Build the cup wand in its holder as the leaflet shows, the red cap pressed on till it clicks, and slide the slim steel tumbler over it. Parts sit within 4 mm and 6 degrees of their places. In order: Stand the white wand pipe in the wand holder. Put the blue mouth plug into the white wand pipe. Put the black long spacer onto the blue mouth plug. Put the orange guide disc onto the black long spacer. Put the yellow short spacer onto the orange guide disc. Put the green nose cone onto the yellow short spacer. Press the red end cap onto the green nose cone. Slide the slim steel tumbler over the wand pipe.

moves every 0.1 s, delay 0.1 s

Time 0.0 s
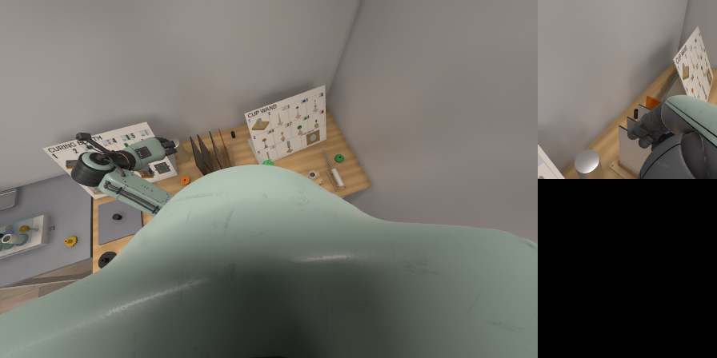C568 R389659345458583535579515560115t519487648i527625649m505626650r484626645e458651270 E489568

hold
E502490
E508464
E516432
E522405
E524396
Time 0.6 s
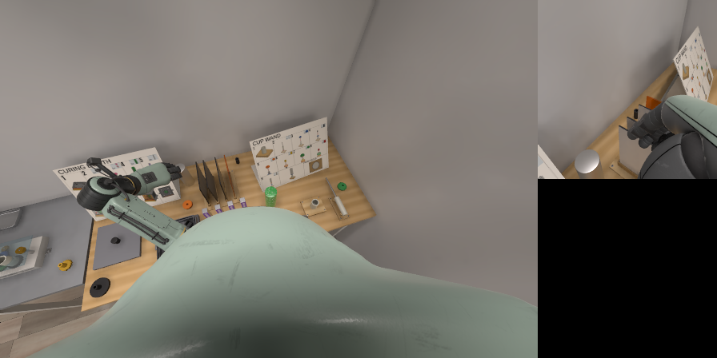C554 R395663347459583537582515556115t519487648i527625649m505626650r484626645e460655268 E493554

E521408
E514438
hold
hold
hold
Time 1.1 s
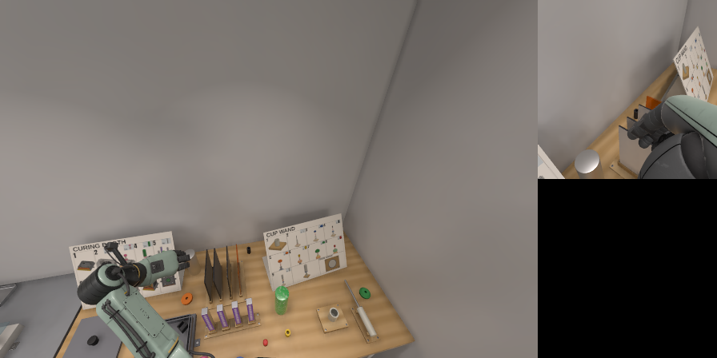C535 R403669350462583540585515550115t519487648i527625649m505626650r484626645e462661267 E497535

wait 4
Ri499500500m500496500
Ri497500500m500472496r500482501
Ri494500500m501440475r500449490
Ri494500499m502439453r502427457
Rm502462450r503445438
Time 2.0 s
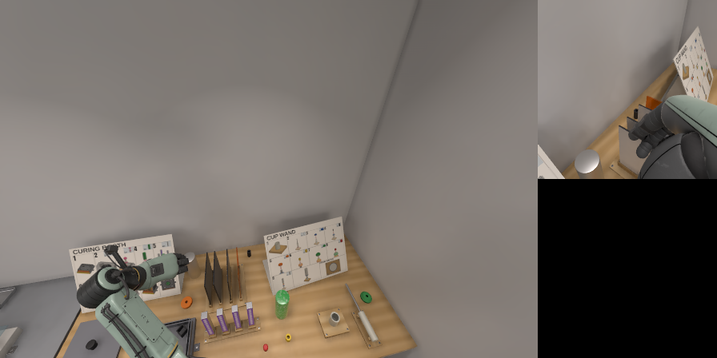C535 R403669350462583540585515550103t519487648i524625649m505592644r484602645e462661267 E497535

Rm502486470r503477448
hold
Rm501498493
R501500500t500501500i499500500m500499495r500500498
R509502500499500500500t500504501i499497500
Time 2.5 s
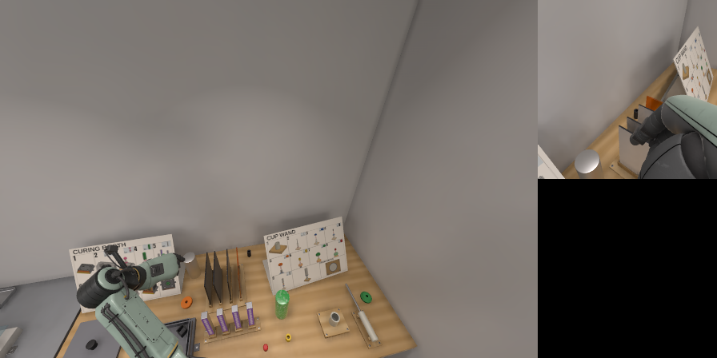C535 R403669350462583540586515550081t520487647i520620650m508553593r487548580e462661267 E497535

R519504501498500499500t500507501i499494500
R532506502496501499500t500510501i500491500
R542508501495501498500t500511500i500491499
R548509502494501498500t500511500i500490500
R550510502494501498500t500510500i500490496
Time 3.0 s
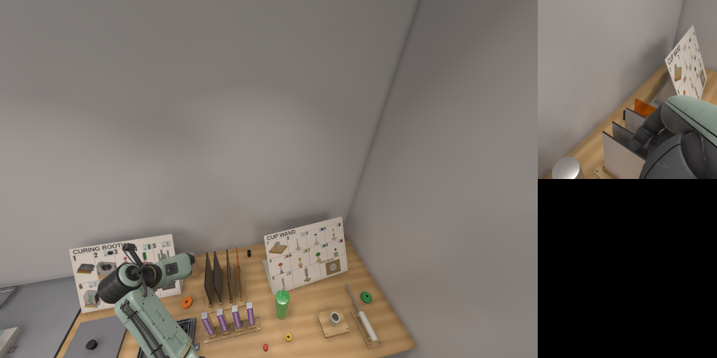C535 R417672351464586536586516548064t520498649i520609650m508552590r487548580e470664266 E497535

R551510502494502497500t500509499i500490491
R552511502494502497500t500510494i501490486
R551510502494501497500t500511486i502491484
R551510502494501497500t502511482i503491489
R551510502494502497500t502508486i501497495
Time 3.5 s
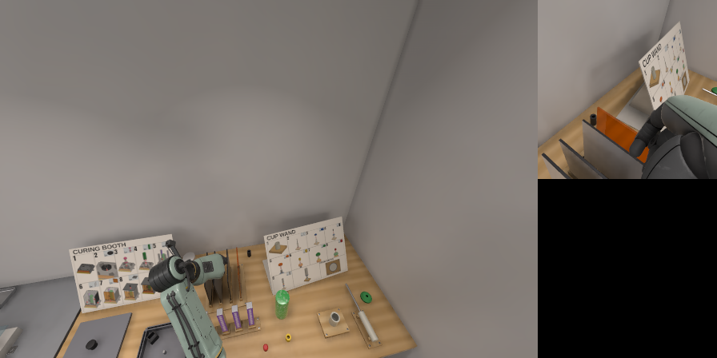C535 R448678351468591525588518544034t520518639i521590633m508552590r487548580e486669262 E497535

R551511502494502497500t501505493i500497499
R551511502494502497500t500504498i500497500
R551510502494501497500
R551510502494501497500
R551511501494502497500t500503500
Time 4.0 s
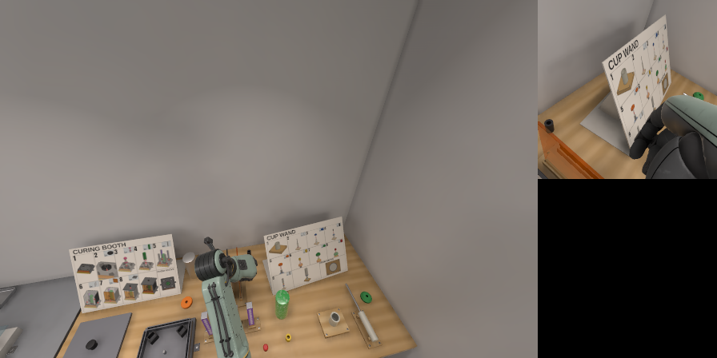C535 R474684352472595516589519541024t522525629i522585630m508552590r487548580e493670260 E497535

R551512500494502497500t500502500i500499500m500500499
R551512499494502497500t501500500
R550513498494502497500t501500499
R550514496495501497500t500501500
R550515495495501497500i500501500m500500501
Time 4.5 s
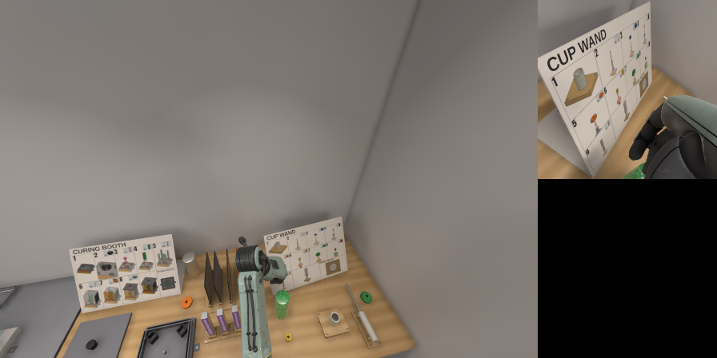C535 R502690351476597505591521536022t522527629i523583630m508552589r487548580e499671259 E497535

R549515494494501496500
R549516493494502496500
R549517493494502497500
R548517492494501497500
R548517491494501496500
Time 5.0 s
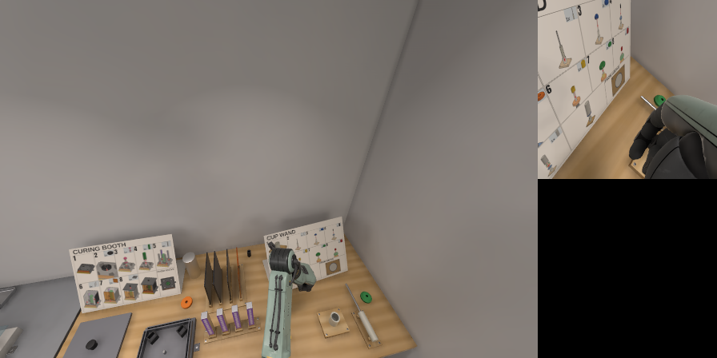C535 R529699347480598494592521531021t522528629i523584630m508552590r487548580e503671259 E497535

R548517490494502496500
R548517491494502496500
R548518491494501497500
R548518491494501497500
R549518491494501496500
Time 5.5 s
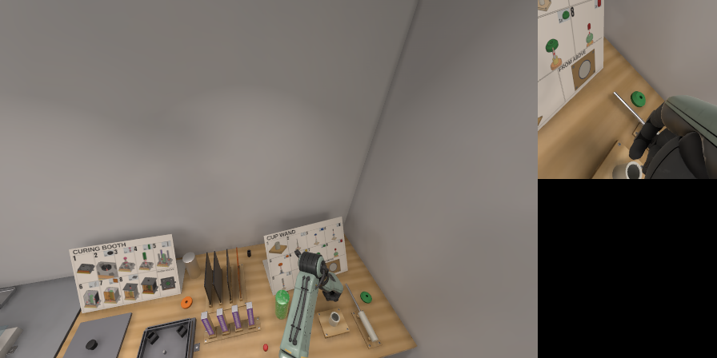C535 R556709341483597483594521527021t522528629i523584630m508552590r487548580e509670262 E497535

R549518490494501496500
R548517490495501496500
R548517491495501496500
R548517491494501496500
R548518492494501496500
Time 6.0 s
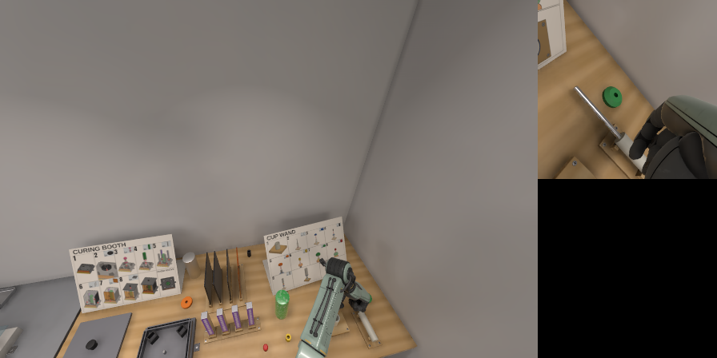C535 R586720335487595471596520522021t522528629i523584630m508552590r487548580e520666270 E497535

R543520493495501497500
R537521494496501497500
R523520496498500497500
R509518499
R501512501
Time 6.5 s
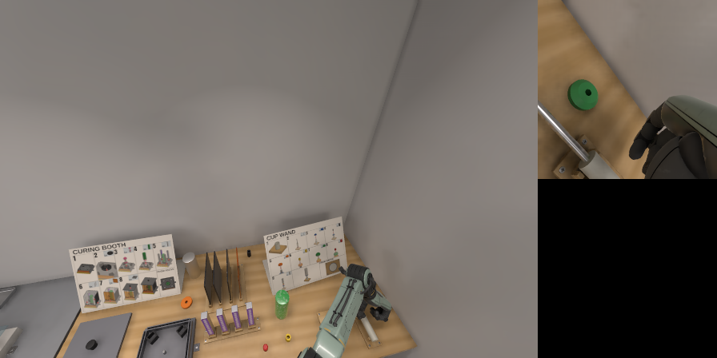C535 R604731330489592463596519519021t522528629i523584630m508552590r487548580e528663275 E497535

R499504501500500499500
hold
hold
R498508498
R497514495t500502500i500499501
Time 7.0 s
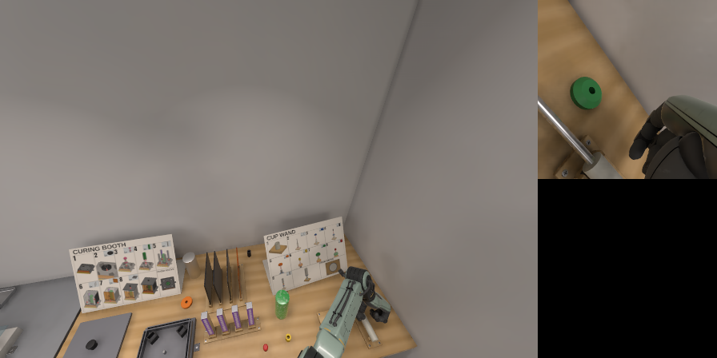C535 R605733330490592463597518519021t522528629i523584630m508552590r487548580e528663275 E497535

R497516495t500505500i500495501
R499514497
R499512497i501494500
R500510498i501494500
R500507499t500501500i501494500
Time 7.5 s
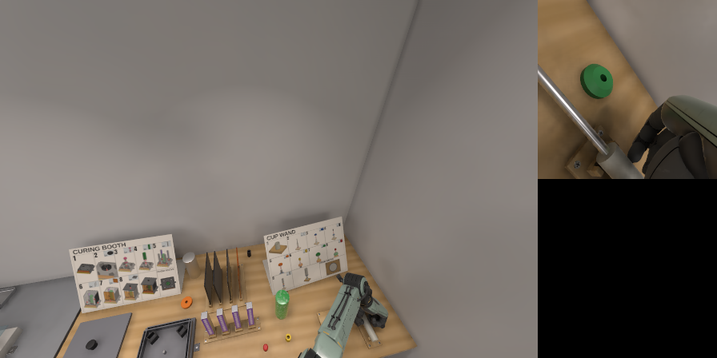C535 R603741328490592463597518519013t522533629i523578631m508552590r487548580e527663275 E497535

Rt500502500i500499500
Rt500500499i500498498m500500499
R499501499t501503498i501496497m500500496r500500497
Rt501505498i501494497r500500496
R500500500t501505498m500500496
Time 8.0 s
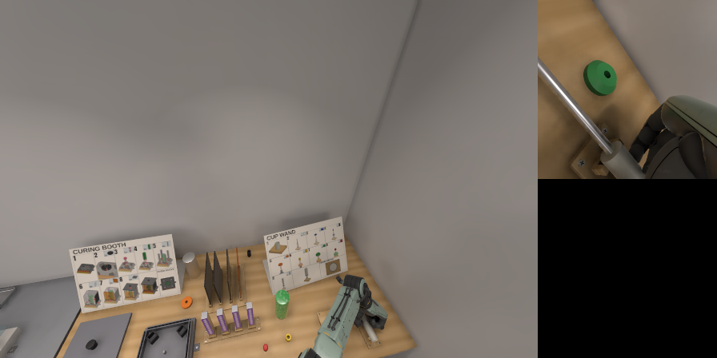C535 R603742328490593463597518519012t522533628i524575630m508552589r487548579e528663274 E497535

R500499500t500506498i501493498m500500496r500500496
R500493500m500500496
R500486500m500500496r500500497
R498476501503500500500m500500496r500501497
R495470500507500501500
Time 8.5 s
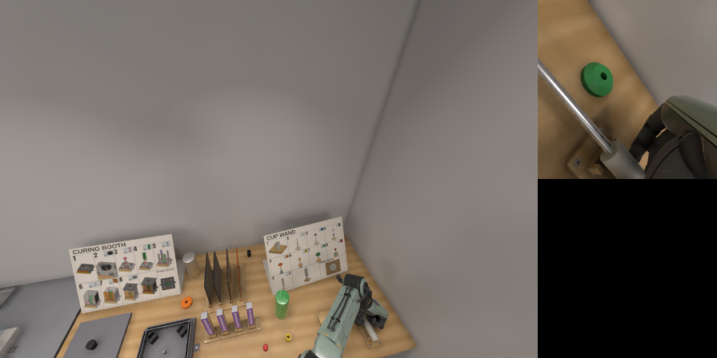C535 R603738328491593464597517519010t523535629i524575631m508553581r487548573e526664272 E497535

R491476499512500503500m500500497r500501497
R488484499516500504500m500501497r500501497
R486489499517500504500
R487490500518500504500
R487491500518500504500m500501499r499502499
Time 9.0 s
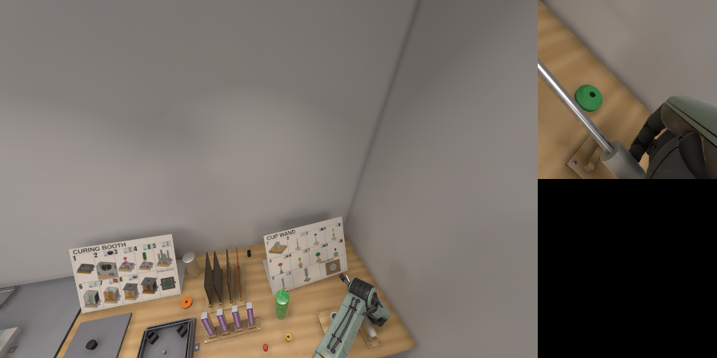C535 R597728329486598490596516524010t522535629i524575631m508553577r487550568e518669260 E497535

R487491499518500504500
R487490499518500504500
R487490499518500504500
R486491500518500504500
R486492500518499504500
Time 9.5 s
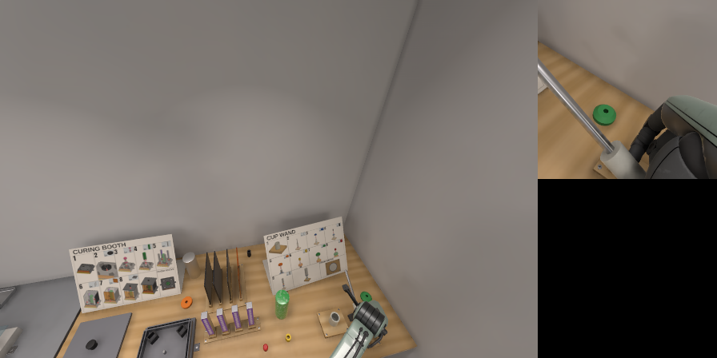C535 R590722330479595523594514530011t522535629i524575631m508554576r486552567e508672248 E497535

R487492499518499504500
R487492499518500504500
R487492500518500504500
R487492500518500504500
R487492500517500504500
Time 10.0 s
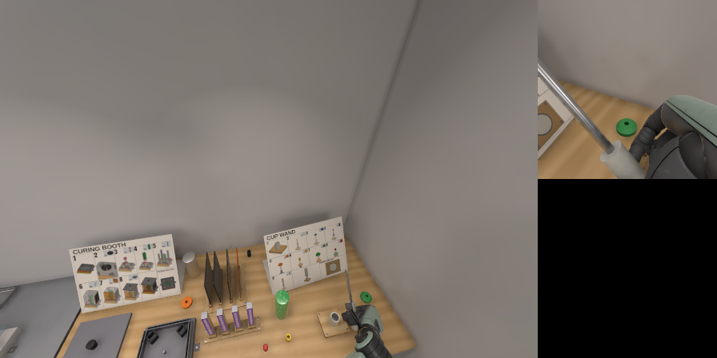C535 R583718332472582550593510535011t522535629i524575631m508554576r486552567e500672241 E497535

R487493501517500504500
R486493501518500504500
R486493500518500504500
R487492501518500504500
R487494501518500504500
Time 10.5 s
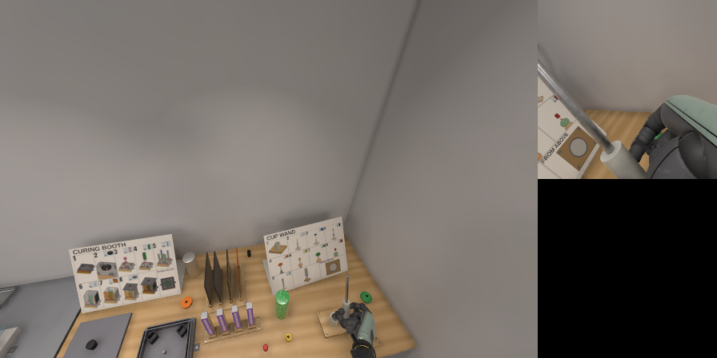C535 R575712333467559574593505537011t522535629i524575631m508554576r486552567e491672237 E497535

R488498501517500504500
R489503501515500503500
R494509501509500502500
R498514500504500501500
R500510500
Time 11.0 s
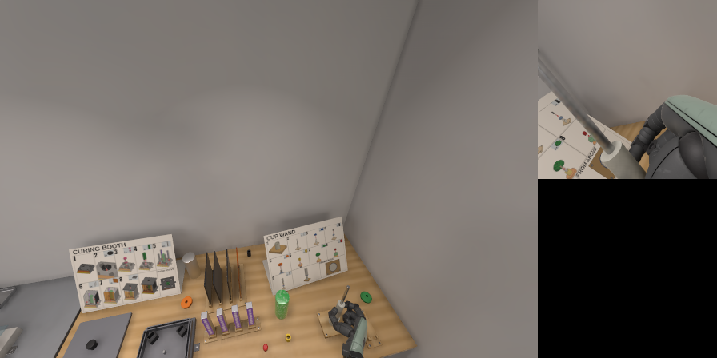C535 R569713334465535587593500538011t522535629i524575631m508554576r486552567e489671236 E497535

hold
hold
hold
R499506499499500501500
R499511499500500502500
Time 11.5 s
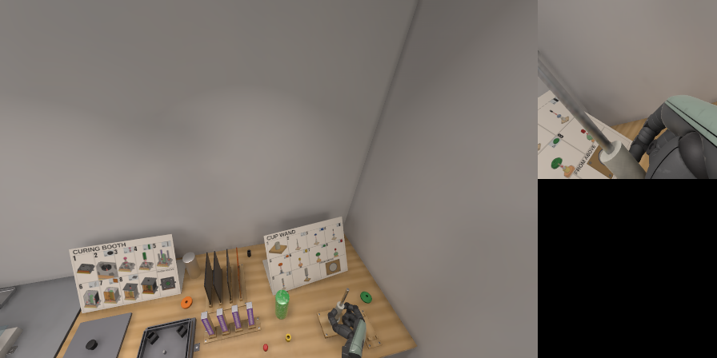C535 R569714334464534587593500538011t522535629i524575631m508554576r486552567e489671236 E497535

R500512500
R500512500
R500515500
R500518500
R500517500
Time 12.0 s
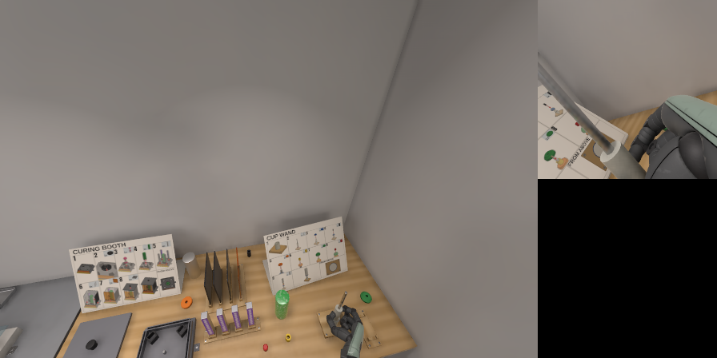C535 R569722334464533587592501538011t522535629i524575631m508554576r486552567e491672237 E497535

R500514500499500500500
R500508500
hold
hold
R500500500t501504498i501495498
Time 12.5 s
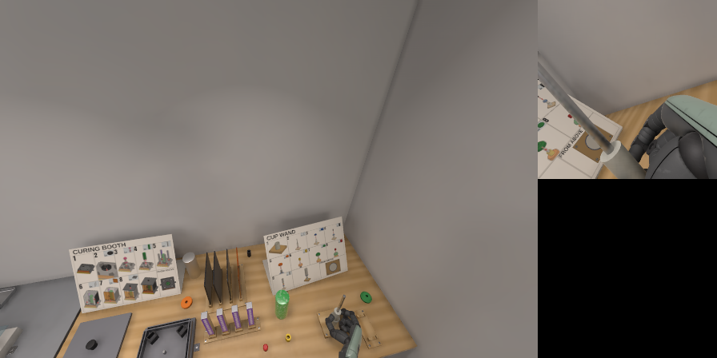C535 R569728334464534587592501538011t522535629i524575631m508554576r486552567e494672239 E497535

R500501500t500501499i500498499
Rt500499500i500501500
hold
Rt500499500
Rt500499500i500501500
Rt500496500i500503500
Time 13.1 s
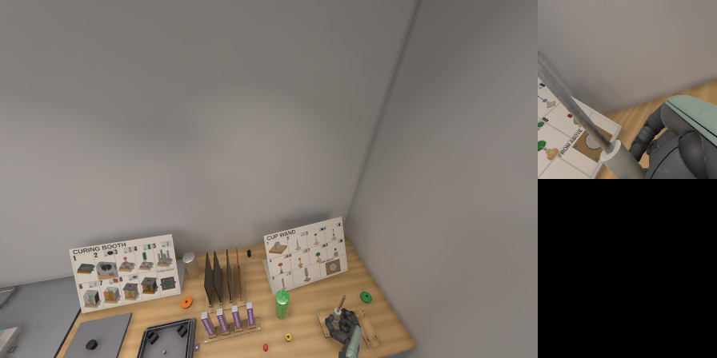C535 R569728334464534587592501538013t522534629i524577631m508554576r486552567e494672239 E497535

Rt500492501i499508499m500499504r500498503
Rt500494500m500498508r501497507
Rt500498500i499504500m500498509r501497508
Rt500501499m500499508r500499507
Rt500502500m500500505r500500505
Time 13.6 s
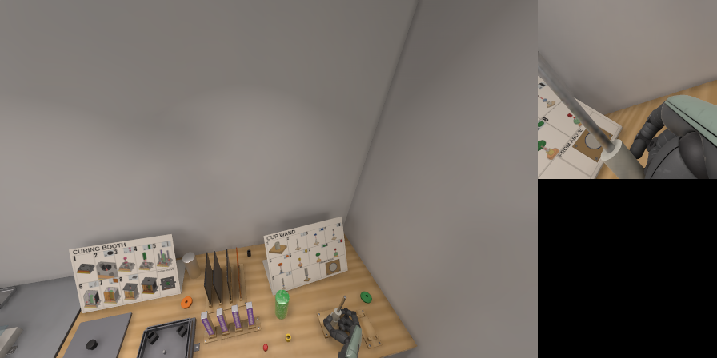C535 R569728334464534587592501538022t522527629i523585630m508552586r487549576e494672239 E497535

Rm500501503 E511504
Rm500501502r500500502 E530513
E547520
Rm500500501 E548520
hold
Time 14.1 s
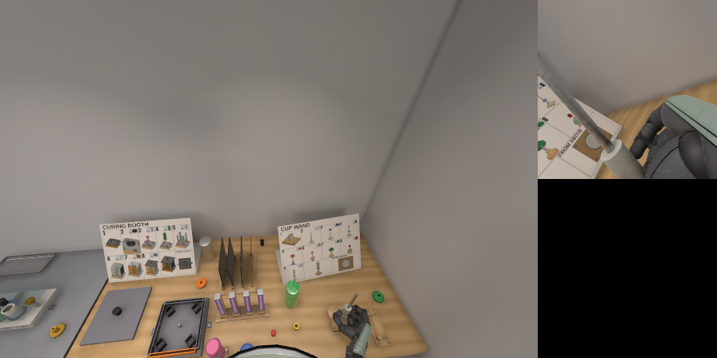C538 R582727325475534591597501526021t522529629i522585631m508553589r487549579e495671240 E504538

hold
hold
hold
hold
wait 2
R501496494
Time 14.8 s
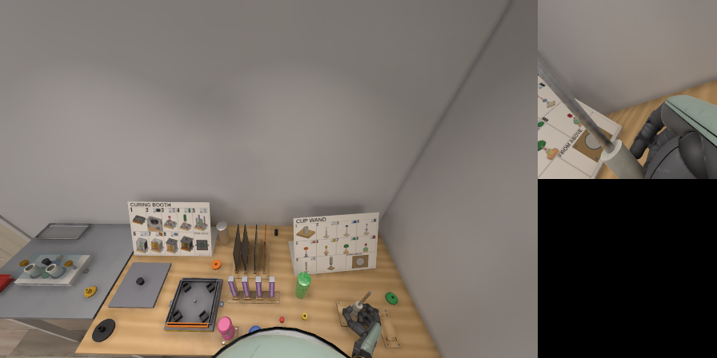C540 R590726318483534593598501518021t522529629i522585631m508553590r487549579e496670241 E509540

R502492487t500498500i500501500
R499487478500497498500t499494500i499505500
R495485472500493497500t499492503i499507503
R489491475499488495500
R483498482499484494500
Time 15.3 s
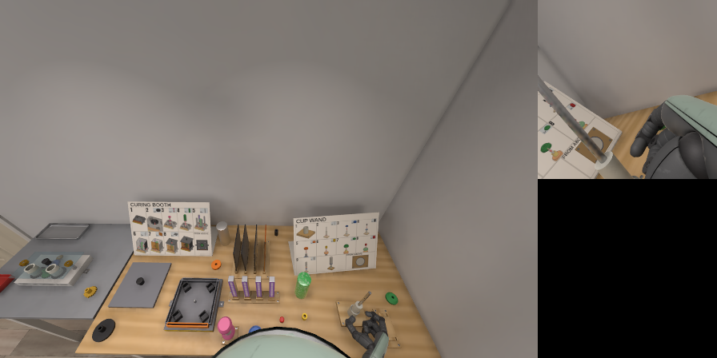C540 R588721308478535591597498524030t522522631i522590632m508553590r486549579e494670242 E509540

R480501486499482493500
R479501487499482493500
R478502488499482493500
R477502489499481493500
R477501491499481493500
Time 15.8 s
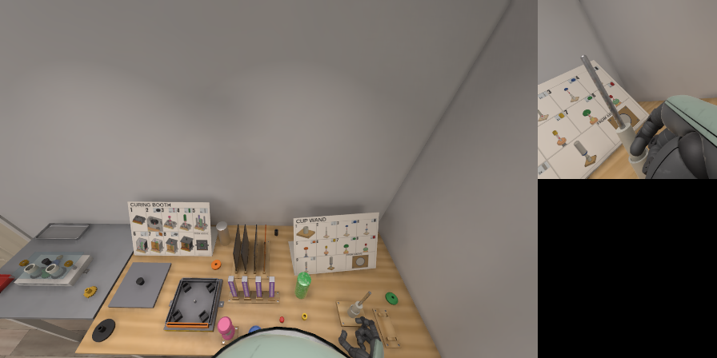C540 R576721300456541580583486553032t521521632i521592633m508553590r486549579e499670243 E509540

R477501493499481493500
R476502495499481493500
R476502496498482493500
R475502498498482493500
R474501500499481493500
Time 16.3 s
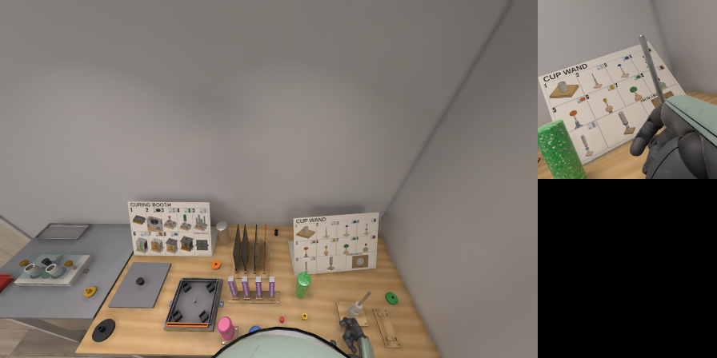C540 R562723295439551561559478578032t521521632i521592633m508553590r486549579e503670242 E509540

R474501501499481493500
R474501503499482493500
R473501504499482493500
R472502504499482493500
R472502504499483493500
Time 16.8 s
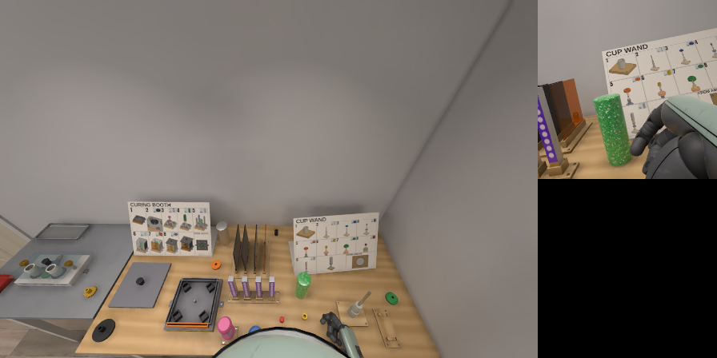C540 R547724295430561536526474593032t521521632i521592633m508553590r486549579e503670242 E509540

R472501504499483493500
R473501504499483493500
R473501504499483494500
R472501504499483494500
R472501504499483493500
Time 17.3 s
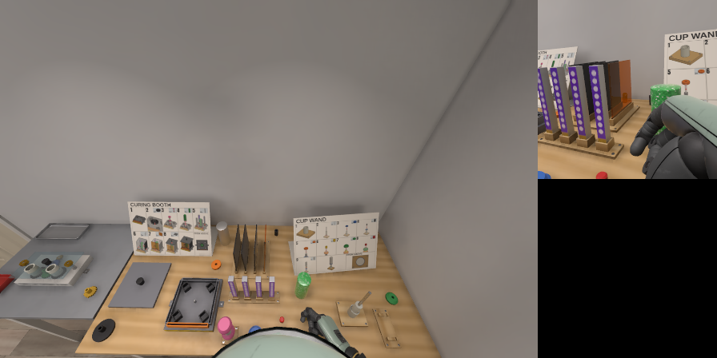C540 R532725296431571511490476597032t521521632i521592633m508553590r486549579e499670241 E509540

R472501504499483493500
R471501504499483493500
R471502504500483493500
R471502504500483494500
R471502504499483494500
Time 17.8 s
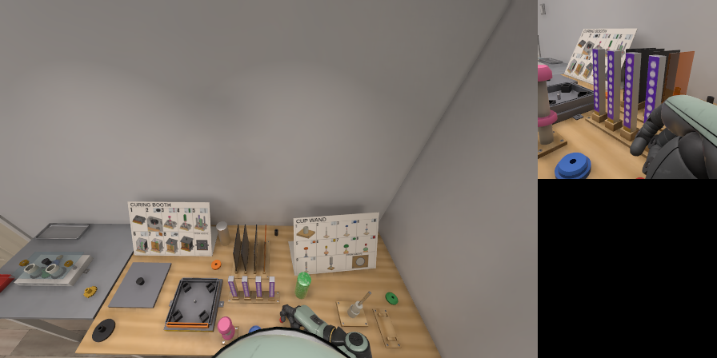C540 R515727298443581485453483586032t521521632i521592633m508553590r486549579e495670237 E509540

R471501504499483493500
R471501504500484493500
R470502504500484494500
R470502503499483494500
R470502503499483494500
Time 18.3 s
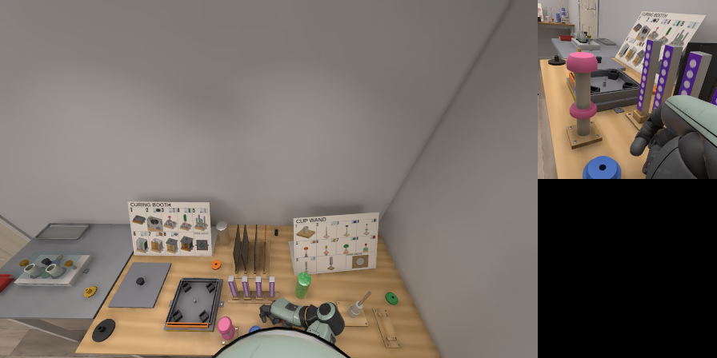C540 R499728299463587467425493566032t521521632i521592633m508553590r486549579e496670232 E509540

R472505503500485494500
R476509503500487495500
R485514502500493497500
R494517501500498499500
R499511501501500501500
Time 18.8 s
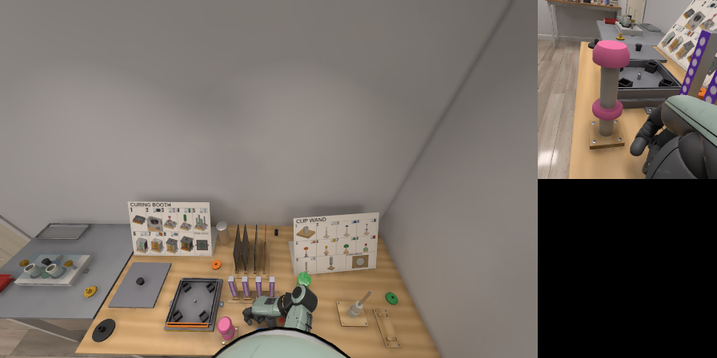C540 R490733299478589460413501550032t521521632i521592633m508553590r486549579e499670232 E509540

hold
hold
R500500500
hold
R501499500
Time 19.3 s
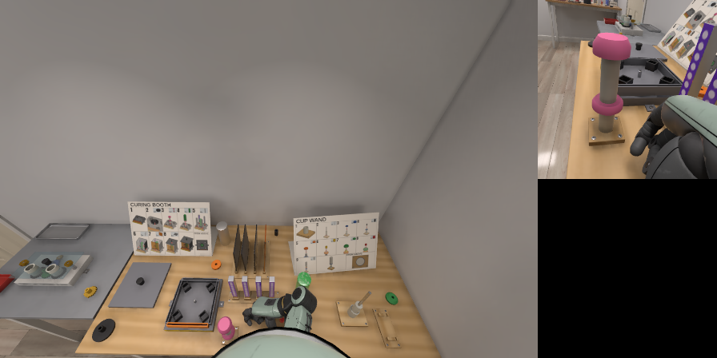C540 R490735299477589461413500550032t521521632i521592633m508553590r486549579e499670233 E509540

R508496498501499499500
R516492495503497498500
R525491492506495497500
R533493490507494496500
R534499490507494496500
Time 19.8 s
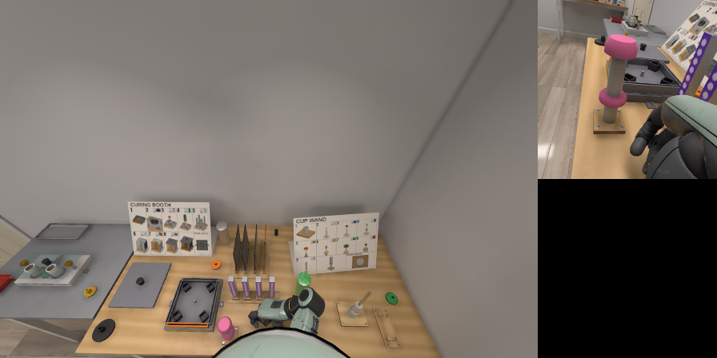C540 R499732297482592466411499546032t521521632i521592633m508553590r486549579e498670232 E509540

R532506491507495496500
R524509493505496496500
R516508495502496497500
R508504498
R502501500500499499500
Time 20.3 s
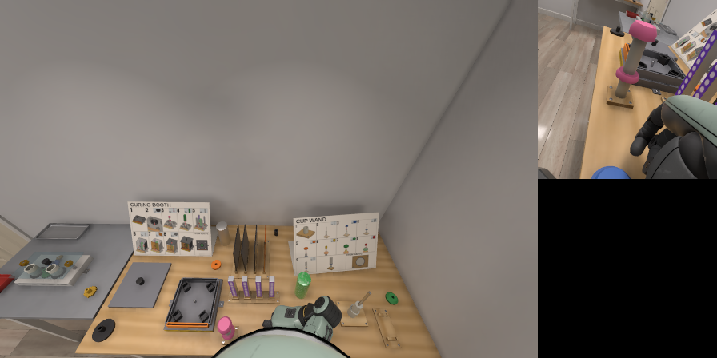C540 R512735293489596474408500539032t521521632i521592633m508553590r486549579e497670234 E509540

hold
hold
R497508495
R495515491
R496517493
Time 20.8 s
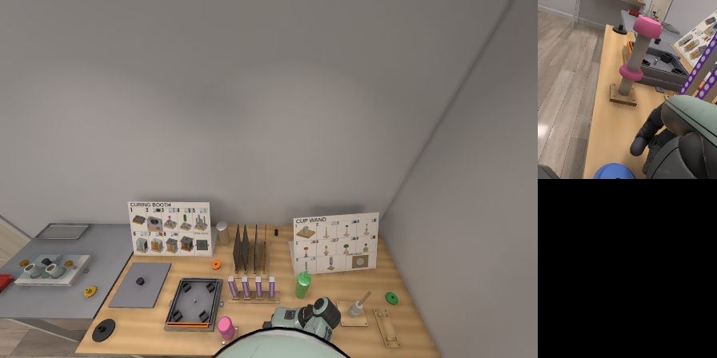C540 R511737292489596474408500538032t521521632i521592633m508553590r486549579e496670233 E509540

R499514498t500502497i500499497
R500509500t501505497i501495497
hold
Rt501504499i501496499
R500500500i500495500
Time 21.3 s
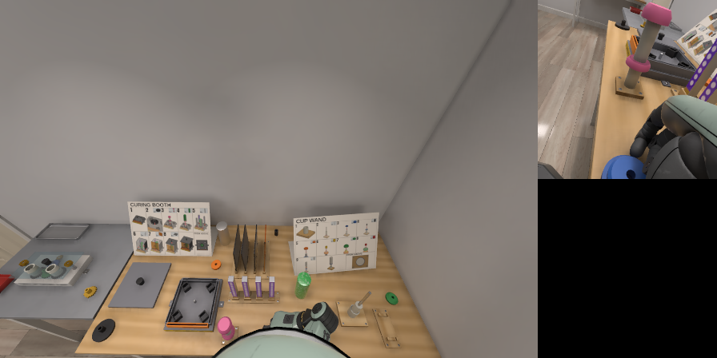C540 R511742291489596474408500538026t522525629i522587631m508553590r486549579e496670232 E509540

Rt499497502i500499500
Rt499500501i500497499m500500499r500500499
R500499500t500503500i501496498m500499496r500500496
R500493500t501507497i501493498
R501486500500501500500m500500496r500500496
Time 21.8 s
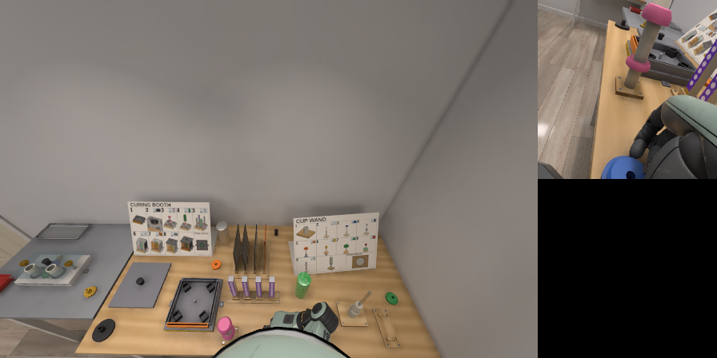C540 R511742291490596474408500538026t522524630i522585630m508552587r487549577e495670232 E509540

R506479501500505500500m500500496r500500497
R511474501500509500500i501492498m500500496r500500497
R516475502500514500500m500500496r500501497
R520479503500517500500t500506498m500500496r500501497
R523481503499518500500
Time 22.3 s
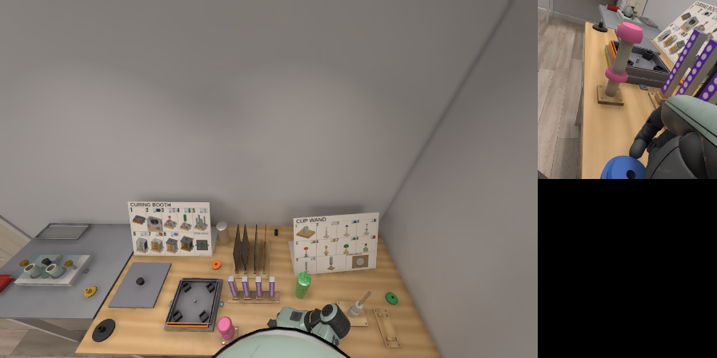C540 R516730292486596477415500553026t522524630i522586631m508552581r486550572e493669232 E509540

R523481503499518500500m500500497r500501497
R522481503500518500500
R521481503500518500500m500501498r500501498
R521481503500518500500
R521481503500518500500
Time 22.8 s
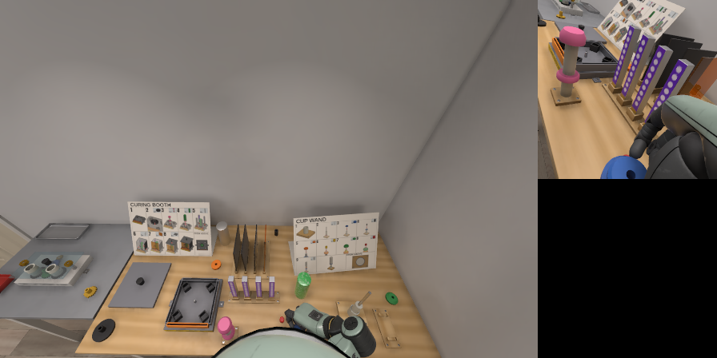C540 R528719294478596484439499579026t522524630i522586631m508553577r486551568e492670235 E509540

R521481503499518500500
R522481503499518500500
R522481503500518499500
R521481502500518499500
R520481502500518500500
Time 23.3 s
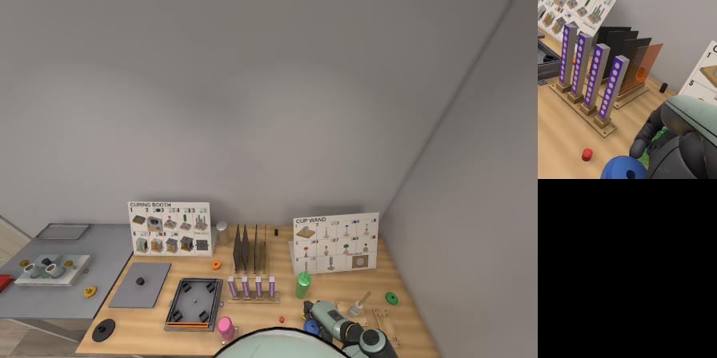C540 R540708296474596493471499596026t522524630i522586631m508553577r486551568e492670237 E509540

R521481503500518500500
R521481503500518500500
R521481503500517500500
R521481503500518500500
R521481502500518500500
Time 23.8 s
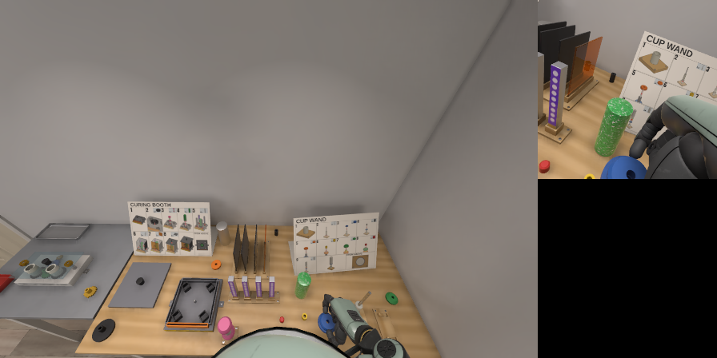C540 R553696298472596503508499600026t522524630i522586631m508553577r486551568e494670239 E509540

R521482502500518499500
R521483503500518499500
R522484503500518500500
R523485503500518500500
R523485503500518500500
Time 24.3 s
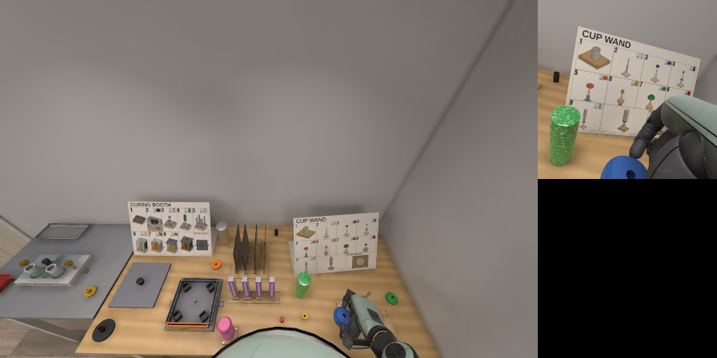C540 R564688300474596512539499592026t522524630i522586631m508553577r486551568e496670240 E509540

R523486503500518500500t499506498i502491496m500501499r500501499
R524487503500518499500
R524488504500518499500
R523490504500517499500
R521491503500515499500
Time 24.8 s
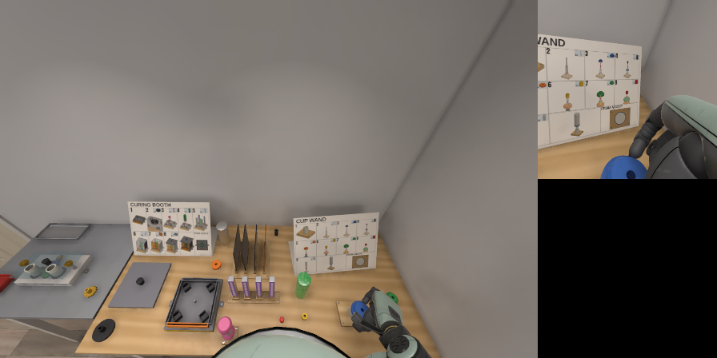C540 R577681302480596520568499573027t521524630i523585631m508554576r486552567e501670242 E509540

R516493502500511500500
R510496502500507500500
R505498501500504499500
hold
hold
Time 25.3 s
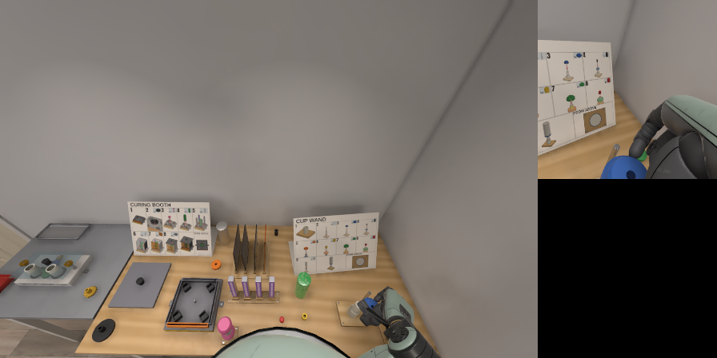C540 R584678303484596523579499562027t521524630i523585631m508554576r486552567e504670243 E509540

hold
R503501509
R507502518499500500500
R510502523498500499500
R511502524
